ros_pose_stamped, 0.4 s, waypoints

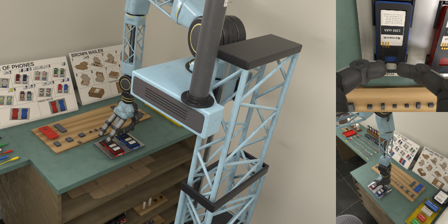R 561 -104 45, 0 4 -100, 3 100 4, 13, tips 0 -20 158, 30 118 163, 0 16 160, -30 117 162. Camera -554 894 1022, 57 -67 -49, -70 -70 13
pose: {position: {x: 0.5608, y: -0.1043, z: 0.0450}, orientation: {x: 0.013, y: 1.000, z: 0.021, w: 0.002}}
gripper: {position: 0.0126}
thumb: {thumb_x: 0.0000, thumb_y: -0.0198, thumb_z: 0.1580}
index: {index_x: 0.0303, index_y: 0.1181, index_z: 0.1625}
middle: {middle_x: 0.0000, middle_y: 0.0161, middle_z: 0.1597}
ring: {ring_x: -0.0303, ring_y: 0.1174, ring_z: 0.1622}

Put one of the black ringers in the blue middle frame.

pose: {position: {x: 0.5612, y: -0.1039, z: 0.0323}, orientation: {x: 0.013, y: 1.000, z: 0.020, w: 0.006}}
gripper: {position: 0.0105}
thumb: {thumb_x: 0.0000, thumb_y: -0.0194, thumb_z: 0.1573}
index: {index_x: 0.0303, index_y: 0.1181, index_z: 0.1626}
middle: {middle_x: 0.0000, middle_y: 0.0153, middle_z: 0.1591}
ring: {ring_x: -0.0303, ring_y: 0.1175, ring_z: 0.1621}
